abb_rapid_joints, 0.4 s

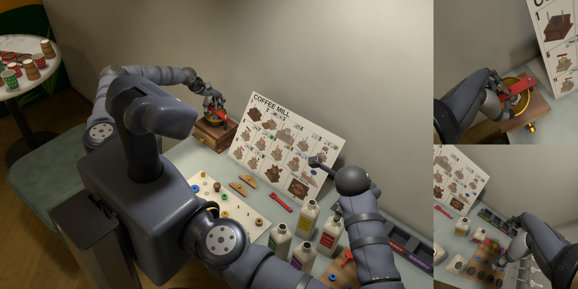R joints 105 85 -87 131 -104 77 -133, 440 -329 1140, 0 0 -100, 100 0 0, 96, tips 15 -12 123, 21 106 124, 4 106 125, -13 107 122, -28 104 102. L joints 90 56 -113 69 109 -36 8, 642 379 938, -11 -23 -97, -99 6 10, 20, tips 16 -22 107, 17 -71 108, 7 -44 71, -10 -41 61, -22 -40 55. Torso joints 748. Base. Camera -221 -497 1939, 51 51 -70, 70 -71 -1
T_ROB_R: MoveAbsJ [105.2,84.9,-87.0,130.6,-103.8,77.2,-132.8], vmax, fine, tool0;
T_ROB_R: g_MoveTo 96.0;
T_ROB_R: Set_thumb [14.9,-12.0,123.1];
T_ROB_R: Set_index [21.1,105.6,124.2];
T_ROB_R: Set_middle [3.9,106.3,125.3];
T_ROB_R: Set_ring [-12.5,106.7,121.6];
T_ROB_R: Set_little [-28.1,104.4,102.2];
T_ROB_L: MoveAbsJ [90.3,55.6,-112.6,69.5,108.6,-36.3,7.6], vmax, fine, tool0;
T_ROB_L: g_MoveTo 20.3;
T_ROB_L: Set_thumb [16.4,-22.1,107.1];
T_ROB_L: Set_index [16.7,-71.1,108.0];
T_ROB_L: Set_middle [6.6,-43.7,70.8];
T_ROB_L: Set_ring [-10.0,-41.1,60.5];
T_ROB_L: Set_little [-21.7,-39.8,54.7];
Set_torso [747.8];
Set_base [0.0,0.0,0.0];

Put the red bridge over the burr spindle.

T_ROB_L: MoveAbsJ [90.7,55.8,-112.5,69.6,108.4,-36.7,7.8], vmax, fine, tool0;
T_ROB_L: g_MoveTo 18.7;
T_ROB_L: Set_thumb [16.4,-23.7,106.1];
T_ROB_L: Set_index [16.7,-70.1,108.0];
T_ROB_L: Set_middle [6.6,-43.7,73.6];
T_ROB_L: Set_ring [-9.8,-40.5,65.2];
T_ROB_L: Set_little [-20.8,-38.7,59.3];
